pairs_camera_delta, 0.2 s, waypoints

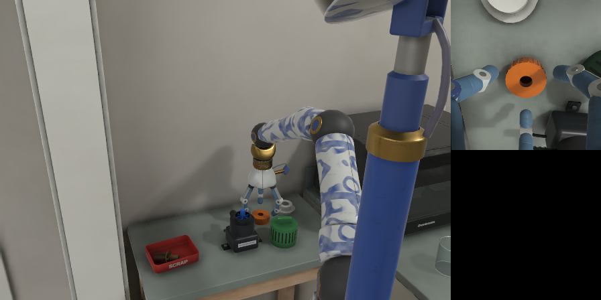R 113 185 1337, 0 91 41, -5 41 -91, 75, tips 0 -46 147, 39 23 147, -39 23 147. Base. Camera 1622, 0 -91 -41

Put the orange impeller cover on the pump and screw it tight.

position x=-1 y=+16 z=+7 rotation rx=+0.1 ry=+0.0 rz=+0.0 grip=-12 thumb thumb_x=+0 thumb_y=+6 thumb_z=-1 index index_x=-8 index_y=-4 index_z=-1 middle middle_x=+7 middle_y=-4 middle_z=-1 | base forward=+0 left=+0 turn_left=+0.0
